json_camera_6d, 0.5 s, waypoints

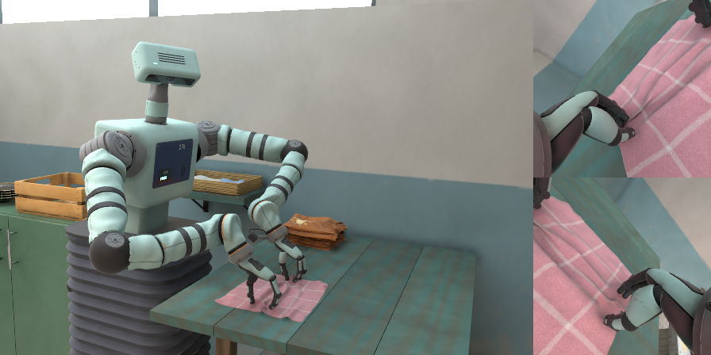R -10 308 1230, -2 99 16, 92 8 -38, 40, tips 13 13 104, 18 65 105, 4 66 105. L 70 287 1416, -4 99 17, -92 -10 38, 10, tips 13 -29 104, 17 -51 105, 4 -51 105. Base. Camera 1324, 3 -99 -16
{"right": {"position": [-0.010, 0.308, 1.230], "rotation": [0.389, -0.135, 0.911, 0.921, 0.078, -0.382], "gripper": 0.040, "thumb": [0.013, 0.013, 0.104], "index": [0.018, 0.065, 0.105], "middle": [0.004, 0.066, 0.105]}, "left": {"position": [0.070, 0.287, 1.416], "rotation": [-0.389, 0.140, -0.910, -0.921, -0.097, 0.378], "gripper": 0.010, "thumb": [0.013, -0.029, 0.104], "index": [0.017, -0.051, 0.105], "middle": [0.004, -0.051, 0.105]}, "base": [0.000, 0.000, 0.000]}

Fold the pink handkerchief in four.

{"right": {"position": [-0.011, 0.318, 1.232], "rotation": [0.389, -0.142, 0.910, 0.921, 0.086, -0.381], "gripper": 0.041, "thumb": [0.013, 0.012, 0.104], "index": [0.018, 0.066, 0.105], "middle": [0.004, 0.066, 0.105]}, "left": {"position": [0.069, 0.289, 1.416], "rotation": [-0.390, 0.140, -0.910, -0.920, -0.099, 0.379], "gripper": 0.011, "thumb": [0.013, -0.028, 0.104], "index": [0.018, -0.053, 0.105], "middle": [0.004, -0.052, 0.105]}, "base": [0.000, 0.000, 0.000]}
